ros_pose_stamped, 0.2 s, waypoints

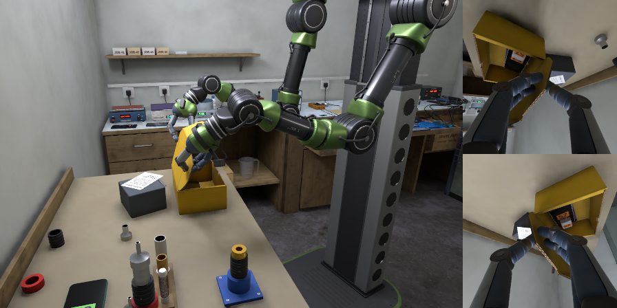R 610 -254 164, 42 43 -80, -77 64 -7, 0, tips 0 -8 145, 12 4 145, -12 13 146. L 684 12 164, 15 -58 -80, 99 16 7, 0, tips 0 9 144, 12 -4 144, -12 -13 146. Base. Camera 980 751 485, -47 -81 -34, -86 50 0
right_pose: {position: {x: 0.6103, y: -0.2539, z: 0.1645}, orientation: {x: -0.413, y: 0.854, z: 0.104, w: 0.299}}
right_gripper: {position: 0.0000}
right_thumb: {thumb_x: 0.0000, thumb_y: -0.0077, thumb_z: 0.1448}
right_index: {index_x: 0.0115, index_y: 0.0044, index_z: 0.1450}
right_middle: {middle_x: -0.0115, middle_y: 0.0133, middle_z: 0.1465}
left_pose: {position: {x: 0.6844, y: 0.0123, z: 0.1645}, orientation: {x: 0.624, y: 0.714, z: -0.180, w: 0.262}}
left_gripper: {position: 0.0000}
left_thumb: {thumb_x: 0.0000, thumb_y: 0.0086, thumb_z: 0.1439}
left_index: {index_x: 0.0115, index_y: -0.0035, index_z: 0.1444}
left_middle: {middle_x: -0.0115, middle_y: -0.0134, middle_z: 0.1456}
base: {forward: 0.0000, left: 0.0000, turn_left: 0.000}

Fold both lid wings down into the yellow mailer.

right_pose: {position: {x: 0.6043, y: -0.2476, z: 0.1626}, orientation: {x: -0.332, y: 0.886, z: 0.079, w: 0.315}}
right_thumb: {thumb_x: 0.0000, thumb_y: 0.0025, thumb_z: 0.1400}
right_index: {index_x: 0.0115, index_y: -0.0008, index_z: 0.1423}
right_middle: {middle_x: -0.0115, middle_y: 0.0010, middle_z: 0.1418}
left_pose: {position: {x: 0.6760, y: 0.0096, z: 0.1630}, orientation: {x: 0.558, y: 0.763, z: -0.160, w: 0.284}}
left_thumb: {thumb_x: 0.0000, thumb_y: -0.0003, thumb_z: 0.1399}
left_index: {index_x: 0.0115, index_y: 0.0025, index_z: 0.1416}
left_middle: {middle_x: -0.0115, middle_y: -0.0056, middle_z: 0.1424}
base: {forward: 0.0001, left: -0.0001, turn_left: 0.000}
